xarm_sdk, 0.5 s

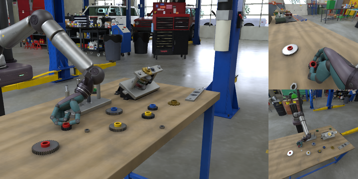R 667 -79 871, 40 -43 -81, -74 -68 0, 12, tips 17 26 107, 18 64 108, 6 44 74, -10 40 66, -22 39 59. Base. Camera 1371 -670 1256, -54 80 -27, 83 56 0
arm.set_servo_cartesian([667.0, -79.4, 870.7, -179.9, -36.0, -47.6])
arm.set_gripper_position(110)
arm.move_thumb(17.3, 26.5, 106.8)
arm.move_index(18.0, 64.0, 108.2)
arm.move_middle(6.2, 43.8, 74.2)
arm.move_ring(-10.1, 40.5, 66.2)
arm.move_little(-21.5, 39.5, 59.4)
base.move(0.0, 0.0, 0.0)

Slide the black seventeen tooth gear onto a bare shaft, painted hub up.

arm.set_servo_cartesian([666.9, -78.7, 884.1, -179.9, -35.9, -47.0])
arm.set_gripper_position(0)
arm.move_thumb(19.6, 45.3, 98.0)
arm.move_index(21.6, 45.8, 97.6)
arm.move_middle(6.2, 43.9, 68.7)
arm.move_ring(-10.0, 40.4, 61.0)
arm.move_little(-20.9, 39.5, 54.9)
base.move(0.2, 0.0, 0.0)
